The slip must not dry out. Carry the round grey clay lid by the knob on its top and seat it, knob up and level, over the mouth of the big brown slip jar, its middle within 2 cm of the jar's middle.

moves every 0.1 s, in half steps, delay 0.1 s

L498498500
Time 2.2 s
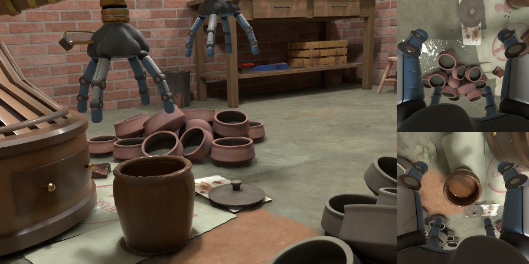C512 R455529476500600500532500595195t500390679i609500679m500609679r391500679e352468463 L516504580500600500469500405196t500610679i610500679m500390679r390500679e430440521

R500504500 L498504500
R498518500e502518500 L500518500e502518502
R498534500e500536500 L500534500e502536500
R498542500e502544500 L498542500e502544500
R500534500e502540500 L500534500e502540498
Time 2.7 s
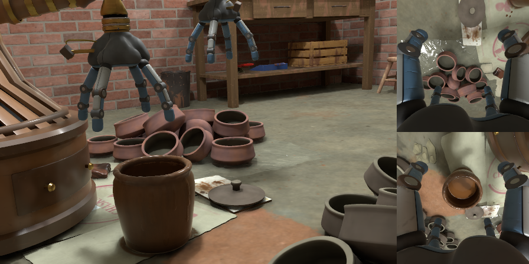C512 R455536475500600500532500595195t500390679i609500679m500609679r391500679e352474463 L516511580500600500468500405196t500610679i610500679m500390679r390500679e430446522

R500522502e502528500 L500520500e502526500
L498506500e502508500
hold
hold
hold
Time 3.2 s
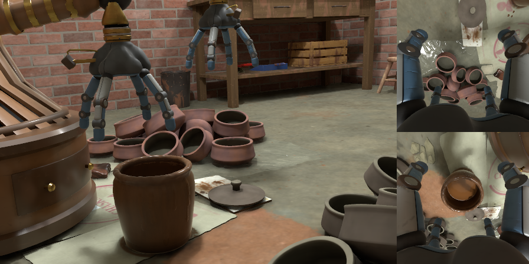C512 R455539476500600500531500595195t500390679i609500679m500609679r391500679e353477463 L516514580500600500469500405196t500610679i610500679m500390679r390500679e430450521

hold
R497498495 L501506494t500495500i495500500m500505500r505500500
R493498491 L502516484500500498500t500489500i489500500m500511500r511500500
R486500486 L502530468499500496500t500489500i488500500m500512500r512500500
R480500481 L504544456499500496500t500491500i489500500m500511500r511500500
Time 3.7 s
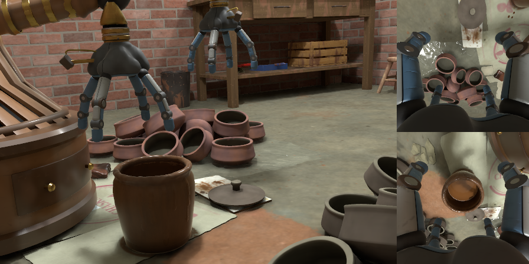C512 R454539474500600500531500595195t500390679i609500679m500609679r391500679e351478463 L516518576501600500469500405180t500600679i599500679m500401679r401500679e428450520

R476498472 L506558444499500494500t500494500i489500500m500511500r511500500
R470498466 L505570434499500494500t500495500i489500500m500511500r511500500
R463500459 L505578432499500494500t500495500i489500500m500511500r511500500
R460500454 L505582434497500492500t500493500i489500500m500511500r511500500
R457500450 L507584436497500490500t500492500i489500500m500511500r511500500e474510496
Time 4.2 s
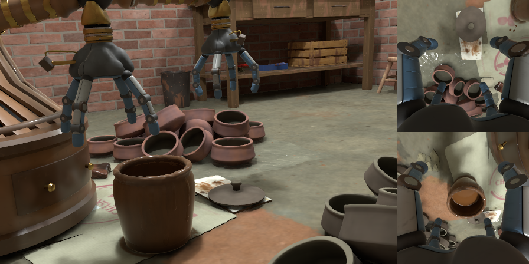C512 R445539464500600500531500595195t500390679i609500679m500609679r391500679e342478461 L519537559506600499469501405154t500590679i583500679m500417679r417500679e420453519

R457500450 L506586440497502490500t500491500i489500500m500512500r512500500e480510499
R457500450 L506588444497502490500t500491500i488500500m500512500r512500500
R456500452 L503590448497500492500t500491500i488500500m500512500r512500500
R460498454 L504594454497500492500t500491500i488500500m500512500r512500500
R465500459 L503596462497500492500t500491500i488500500m500512500r512500500
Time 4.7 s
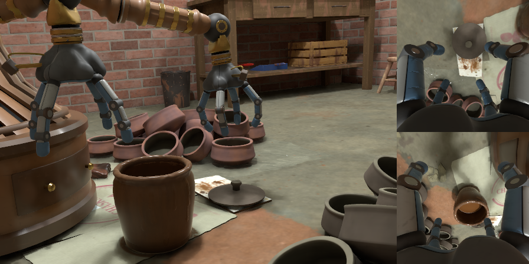C512 R434539450500600500531500595195t500390679i609500679m500609679r391500679e331478461 L521563544513599497469501405121t500576679i566500679m500435679r435500679e417456521

R470500466 L502594470497500492500t500490500i488500500m500512500r512500500
R474500470 L503586480t500488500i488500500m500512500r512500500
R479498477 L502572488497500494500t500488500i487500500m500513500r513500500
R482498481 L499556494t500488500i487500500m500513500r513500500
R488498488 L500538498t500487500i488500500m500512500r512500500
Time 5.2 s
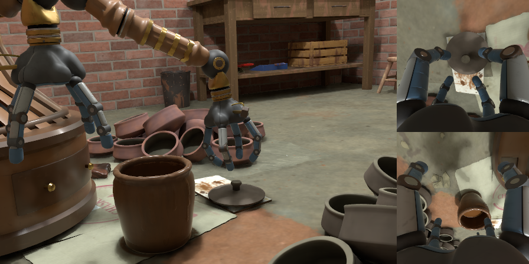C512 R427539442500600500531500595195t500390679i609500679m500609679r391500679e325477461 L521585538517598496469501405085t500558679i547500679m500453679r453500679e423458529

R493500493 L500524500t500487500i494500500m500506500r506500500
Lt500487500i495500500m500504500r504500500
Lt500496499i494500498m500506498r506500498
L500498500t500488495i479500492m500521492r521500492
Lt500496500i500500499m500501500r501500500
